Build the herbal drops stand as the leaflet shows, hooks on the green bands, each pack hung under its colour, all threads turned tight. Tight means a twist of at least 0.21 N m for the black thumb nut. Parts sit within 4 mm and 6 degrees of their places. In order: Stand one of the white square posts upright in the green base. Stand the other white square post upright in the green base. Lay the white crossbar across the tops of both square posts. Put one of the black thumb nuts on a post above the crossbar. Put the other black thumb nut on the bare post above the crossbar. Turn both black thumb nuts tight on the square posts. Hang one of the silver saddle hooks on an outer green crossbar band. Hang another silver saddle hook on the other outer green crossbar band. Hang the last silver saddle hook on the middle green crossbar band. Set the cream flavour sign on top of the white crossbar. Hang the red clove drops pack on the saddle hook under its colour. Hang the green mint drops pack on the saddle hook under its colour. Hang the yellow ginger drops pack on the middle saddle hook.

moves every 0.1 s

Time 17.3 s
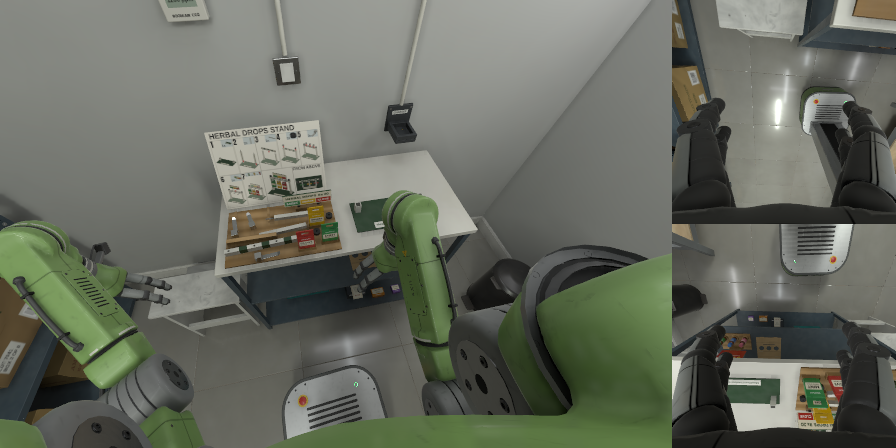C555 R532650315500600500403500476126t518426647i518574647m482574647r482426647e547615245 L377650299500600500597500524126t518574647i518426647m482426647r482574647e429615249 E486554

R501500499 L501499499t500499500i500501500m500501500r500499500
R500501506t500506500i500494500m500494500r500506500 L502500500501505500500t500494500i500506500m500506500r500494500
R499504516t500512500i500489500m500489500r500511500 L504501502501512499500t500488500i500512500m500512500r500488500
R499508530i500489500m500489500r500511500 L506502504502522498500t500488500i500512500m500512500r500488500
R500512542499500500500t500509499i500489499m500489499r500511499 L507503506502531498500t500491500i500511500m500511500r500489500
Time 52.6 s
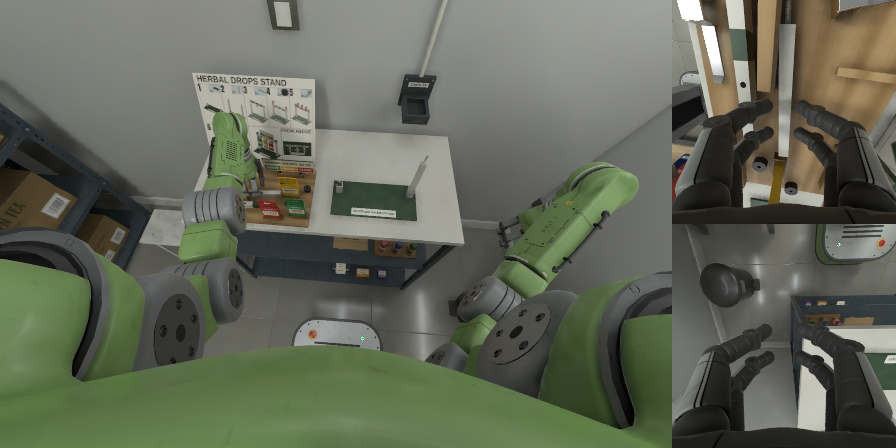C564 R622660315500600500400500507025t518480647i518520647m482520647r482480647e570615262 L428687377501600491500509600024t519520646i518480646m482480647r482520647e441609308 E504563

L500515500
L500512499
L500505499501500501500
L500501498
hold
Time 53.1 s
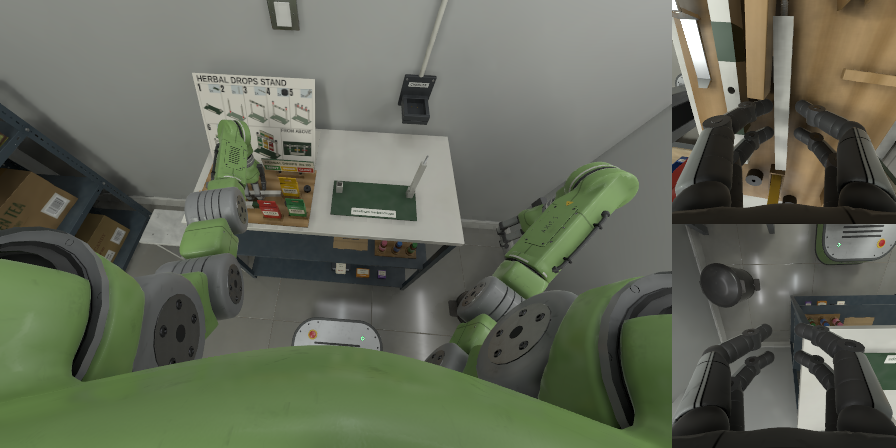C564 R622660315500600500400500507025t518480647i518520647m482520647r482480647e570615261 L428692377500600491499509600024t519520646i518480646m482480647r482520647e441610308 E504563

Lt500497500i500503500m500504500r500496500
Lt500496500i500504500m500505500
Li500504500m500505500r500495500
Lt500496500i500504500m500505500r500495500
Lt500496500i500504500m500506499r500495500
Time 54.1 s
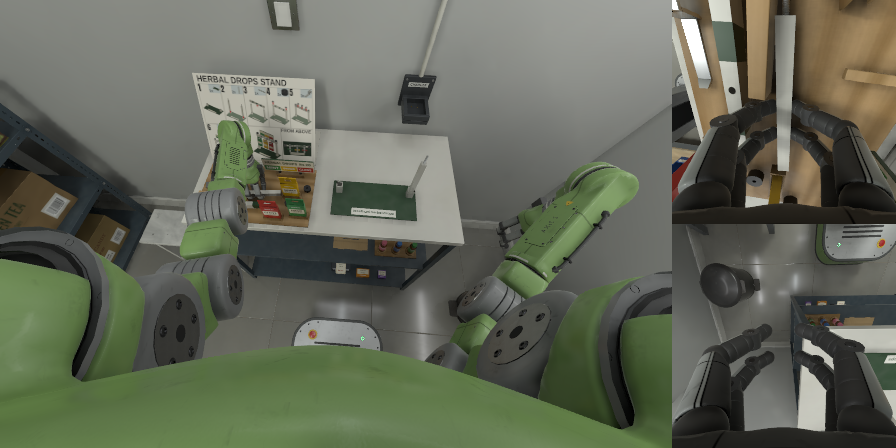C564 R622660315500600500400500507025t518480647i518520647m482520647r482480647e570615262 L428692377500600491499509600010t519513646i518487646m482487646r482513646e441610308 E504563

Lt500472483i500539474m500540472
Li500538475m500540473
Lt500473484
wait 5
L501499499
hold
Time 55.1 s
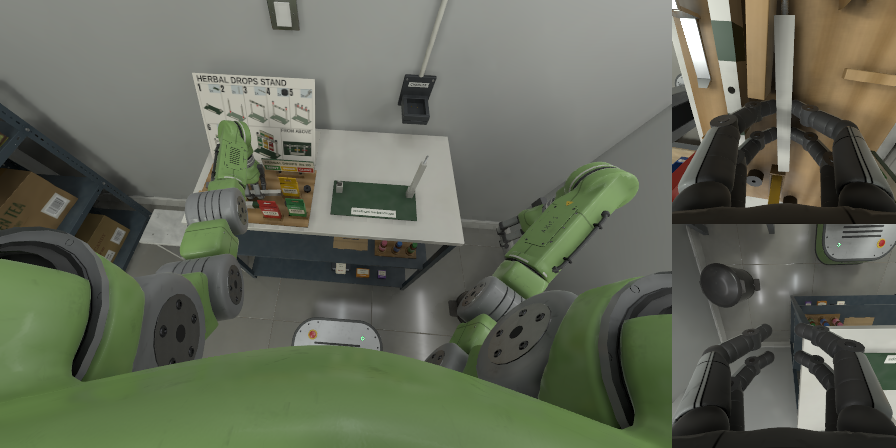C564 R622660315500600500400500507025t518480647i518520647m482520647r482480647e570615261 L428692377500600491499509600009t519512645i518487645m482488646r482513646e441610308 E504563

hold
hold
L500490499
L500481499
L500474498501501500500
L501470496502503502500
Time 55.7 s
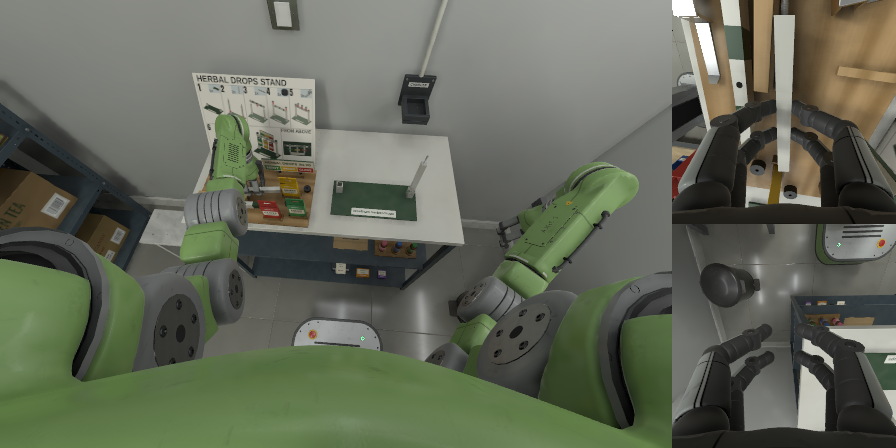C564 R622660315500600500400500507025t518480647i518520647m482520647r482480647e570615261 L428686377500600492500508600009t519512645i518487645m482488646r482513646e441609307 E504563

L503468493508508507500e511512473
L507468489514515512500
L514469486518519516500
L521469487520520517500
L528472488520520518500
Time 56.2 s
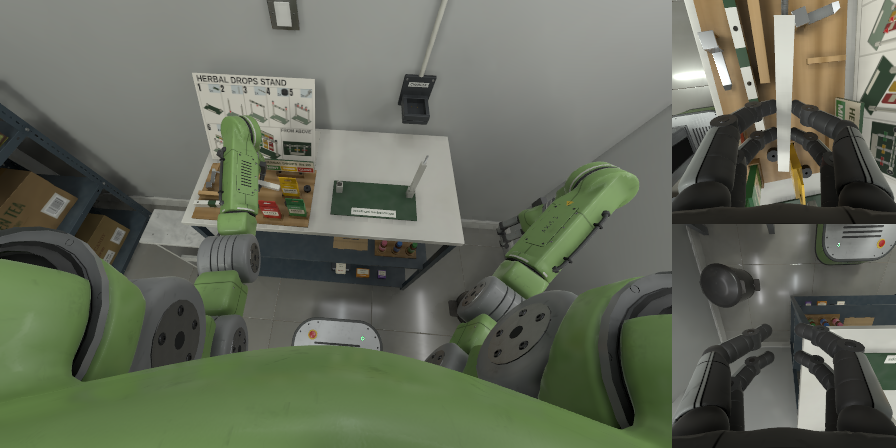C564 R622659315500600500400500507025t518480647i518520647m482520647r482480647e570615262 L433669373480596520526485595009t519512645i518487645m482488646r482513646e449618284 E504563

L534473490520521518500
L538476493520521517500
L540479495520521517500
L542484497521521517500
L544489499521521517500
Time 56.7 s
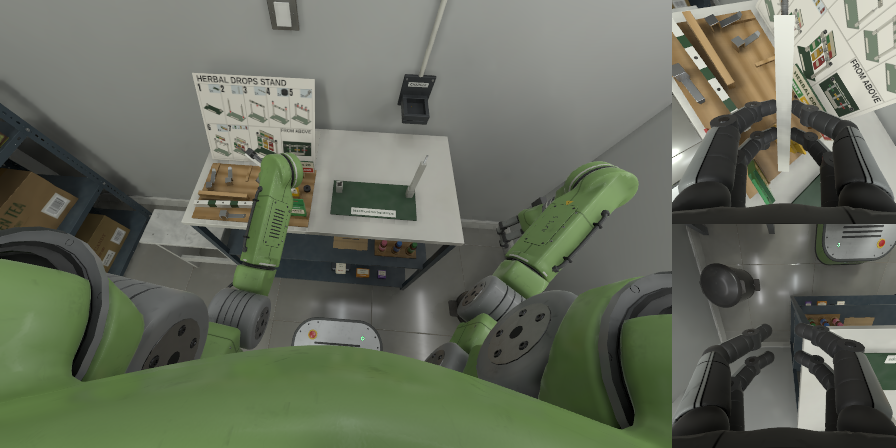C564 R622660316500600500400500507025t518480647i518520647m482520647r482480647e570615262 L452657371468572562565469569009t519512645i518487645m482488646r482513646e454626259 E504563

L546495501521521517500m500539474
L547499503520521517500
L548504504520521517500
L548507505519521517500
L548510506519521516500
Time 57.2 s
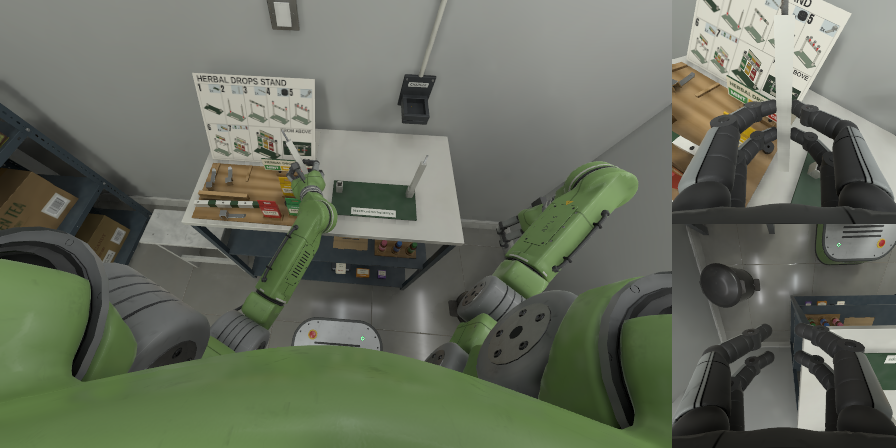C564 R622660316500600500400500507025t518480647i518520647m482520647r482480647e570615262 L477655374480536591593477530009t519512645i518487645m482488646r482513646e452633250 E504563

L547511507519520515500
L545514507518519514500
L542516508517517513500
L534515507513514510500
L525511506509510507500
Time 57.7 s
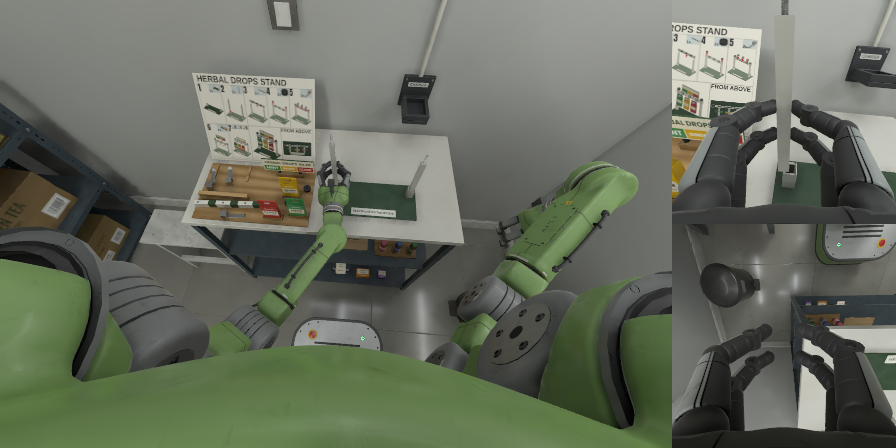C564 R622660316500600500400500507025t518480647i518520647m482520647r482480647e570615262 L500661379504504600600497496009t519512645i518487645m482488646r482513646e455640254 E504563

L513506503505506504500
hold
hold
hold
L499499499
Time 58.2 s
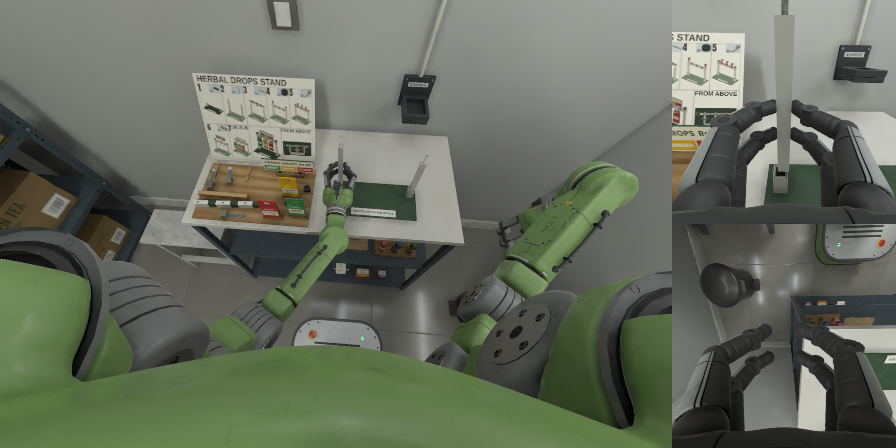C564 R622660316500600500400500507025t518480647i518520647m482520647r482480647e570615262 L504663380509500600600501491009t519512645i518487645m482488646r482513646e456641256 E504563

hold
L499499500500499500500
L498499500501498500500
L497500500501497500500
L498502500
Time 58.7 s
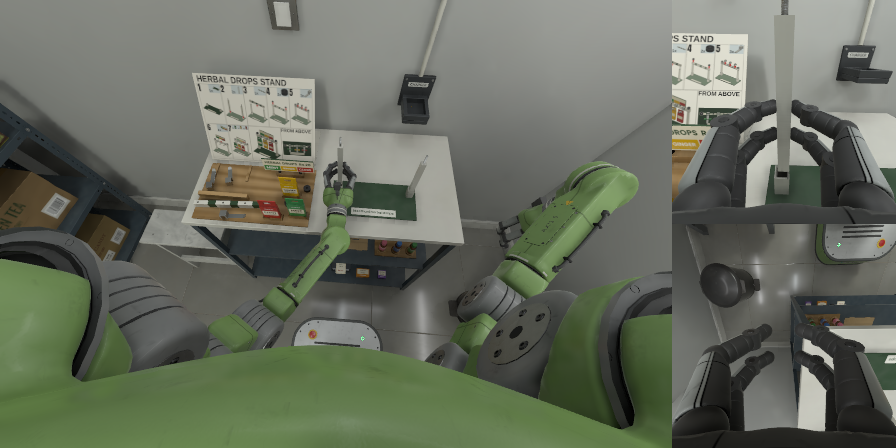C564 R622660316500600500400500507025t518480647i518520647m482520647r482480647e570615262 L503663380506499600600501494009t519512645i518487645m482488646r482513646e456641257 E504563

L498504500500498501500
L498505499
L499505499
L499505499
L499505499
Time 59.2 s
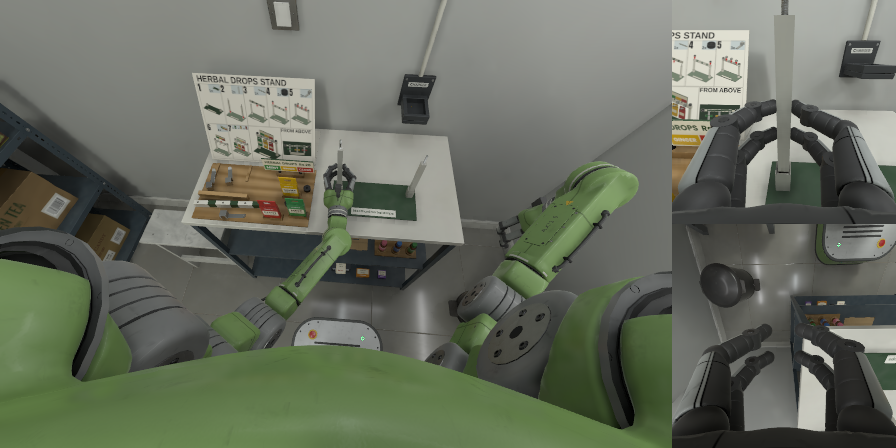C564 R622660316500600500400500507025t518480647i518520647m482520647r482480647e570615262 L503666380505499600600502495009t519512645i518487645m482488646r482513646e457641258 E504563

L499505499
L499505499
L499505499
L499505499
L499505499
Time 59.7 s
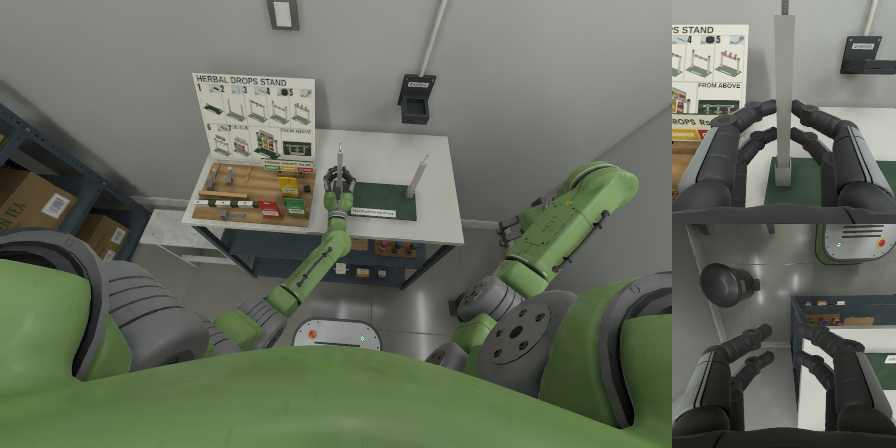C564 R622660316500600500400500507025t518480647i518520647m482520647r482480647e570615262 L503669380505499600600502495009t519512645i518487645m482488646r482513646e458642258 E504563

L499505499
L499505499
L499505499
L499505499
L499505499
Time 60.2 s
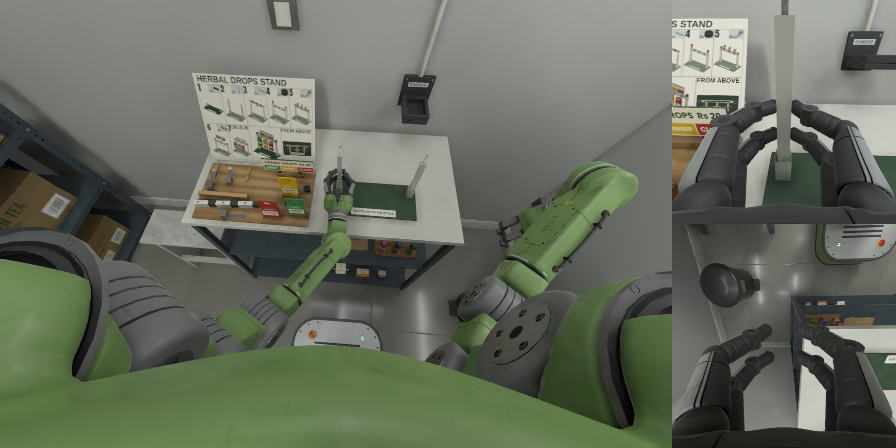C564 R622660316500600500400500507025t518480647i518520647m482520647r482480647e570615262 L503672380505499600600502495009t519512645i518487645m482488646r482513646e458642259 E504563

L499505499
L499505499
L499505499
L499505499
L499504499m500539475
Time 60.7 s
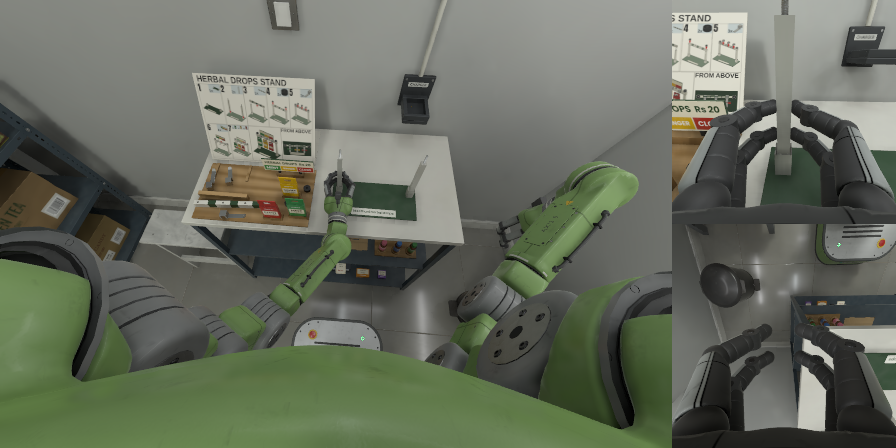C564 R622660316500600500400500507025t518480647i518520647m482520647r482480647e570615262 L503675380505499600600502495009t519512645i518487645m482488646r482513646e459642260 E504563

L499502499
hold
hold
Lt500481491i500527486m500527486r500472485
Lt500495499i500507498m500507498r500493498
Lt500501500i500499500m500499500r500501500
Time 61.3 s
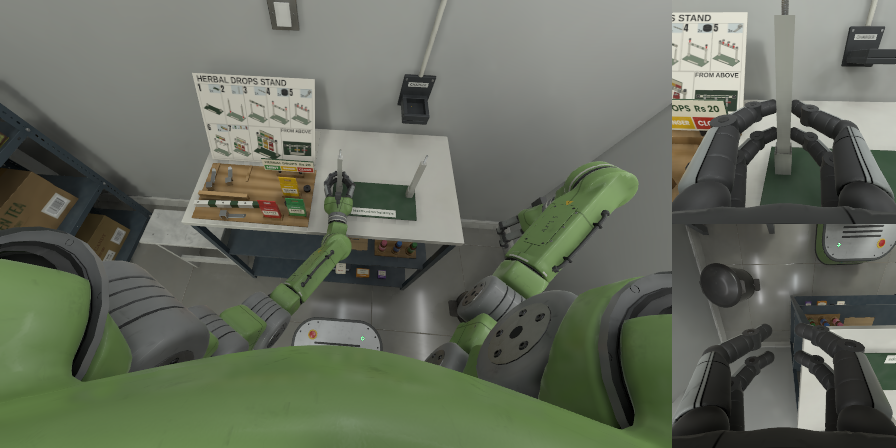C564 R622660316500600500400500507025t518480647i518520647m482520647r482480647e570615262 L503675380505499600600502495010t519513646i518487646m482487646r482513646e459642261 E504563

Lt500501500i500499500m500499500r500501500
L499501499t500502499i500499499m500499499r500501499
Lt500502499i500499499m500499499r500502499
Lt500503500i500497500m500497500r500503500
Li500497500m500497500r500503500
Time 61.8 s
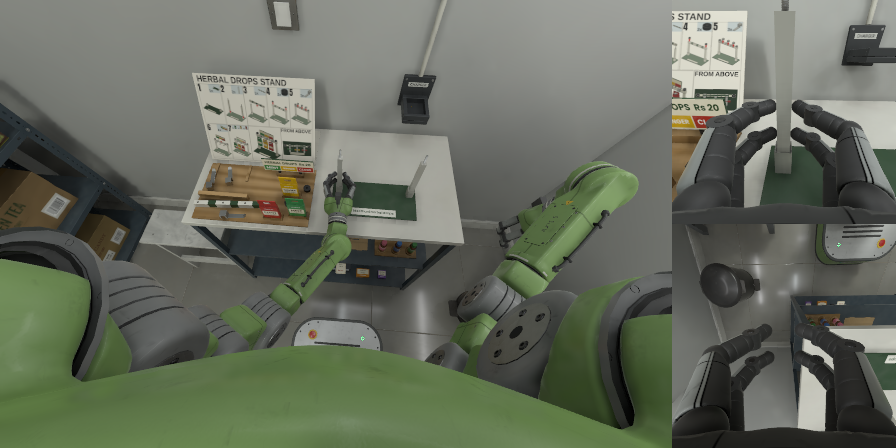C564 R622660316500600500400500507025t518480647i518520647m482520647r482480647e570615262 L503676380505500600600502495017t519516645i518484645m482484646r482517646e459642261 E504563

Li500498500m500497500
Lt500502500i500498500m500497500r500502500
Lt500502501i500498501r500502501
Lt500502501m500498501
L499499498
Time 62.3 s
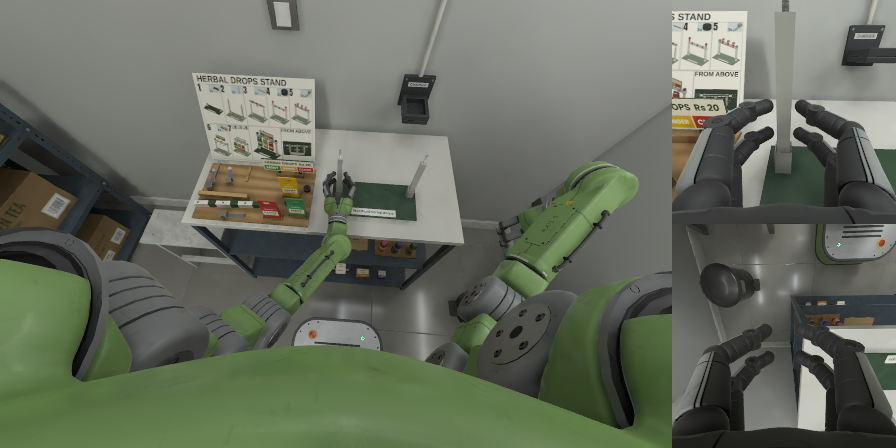C564 R622660316500600500400500507025t518480647i518520647m482520647r482480647e570615262 L503676380505499600600502495023t519520647i518480646m482480646r482520647e459642261 E504563

Lt500501500
L499499496
L498499489
L499499482500500499500
L501495477499500498500
